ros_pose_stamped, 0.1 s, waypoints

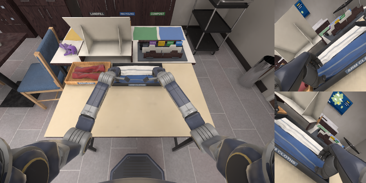R 650 -123 65, 25 2 -97, 96 7 26, 28, tips 15 25 124, 21 68 125, 4 68 125, -13 69 122, -27 71 110. L 652 131 65, 26 -2 -97, -96 7 -26, 29, tips 15 -25 124, 21 -69 125, 4 -69 125, -13 -70 122, -28 -71 109. Base. Head 0 56. Camera 106 0 707, 56 0 -83, 0 -100 0
right_pose: {position: {x: 0.6497, y: -0.1226, z: 0.0649}, orientation: {x: 0.674, y: 0.728, z: 0.095, w: 0.087}}
right_gripper: {position: 0.0278}
right_thumb: {thumb_x: 0.0149, thumb_y: 0.0253, thumb_z: 0.1244}
right_index: {index_x: 0.0212, index_y: 0.0680, index_z: 0.1254}
right_middle: {middle_x: 0.0041, middle_y: 0.0682, middle_z: 0.1253}
right_ring: {ring_x: -0.0126, ring_y: 0.0690, ring_z: 0.1219}
right_little: {little_x: -0.0272, little_y: 0.0711, little_z: 0.1097}
left_pose: {position: {x: 0.6520, y: 0.1313, z: 0.0649}, orientation: {x: -0.675, y: 0.726, z: -0.094, w: 0.089}}
left_gripper: {position: 0.0290}
left_thumb: {thumb_x: 0.0149, thumb_y: -0.0248, thumb_z: 0.1240}
left_index: {index_x: 0.0207, index_y: -0.0688, index_z: 0.1252}
left_middle: {middle_x: 0.0037, middle_y: -0.0687, middle_z: 0.1253}
left_ring: {ring_x: -0.0127, ring_y: -0.0695, ring_z: 0.1216}
left_little: {little_x: -0.0276, little_y: -0.0713, little_z: 0.1093}
base: {forward: 0.0000, left: 0.0000, turn_left: 0.000}
head: {pan: 0.000, tilt: 0.979}

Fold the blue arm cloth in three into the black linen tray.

right_pose: {position: {x: 0.6347, y: -0.1276, z: 0.0899}, orientation: {x: 0.674, y: 0.728, z: 0.093, w: 0.087}}
right_gripper: {position: 0.0391}
right_thumb: {thumb_x: 0.0148, thumb_y: 0.0193, thumb_z: 0.1243}
right_index: {index_x: 0.0212, index_y: 0.0741, index_z: 0.1254}
right_middle: {middle_x: 0.0040, middle_y: 0.0743, middle_z: 0.1253}
right_ring: {ring_x: -0.0126, ring_y: 0.0746, ring_z: 0.1219}
right_little: {little_x: -0.0272, little_y: 0.0766, little_z: 0.1097}
left_pose: {position: {x: 0.6370, y: 0.1363, z: 0.0899}, orientation: {x: -0.676, y: 0.726, z: -0.093, w: 0.088}}
left_gripper: {position: 0.0396}
left_thumb: {thumb_x: 0.0149, thumb_y: -0.0191, thumb_z: 0.1240}
left_index: {index_x: 0.0207, index_y: -0.0745, index_z: 0.1252}
left_middle: {middle_x: 0.0037, middle_y: -0.0750, middle_z: 0.1253}
left_ring: {ring_x: -0.0127, ring_y: -0.0753, ring_z: 0.1216}
left_little: {little_x: -0.0276, little_y: -0.0771, little_z: 0.1094}
base: {forward: 0.0001, left: 0.0000, turn_left: 0.000}
head: {pan: -0.011, tilt: 0.976}
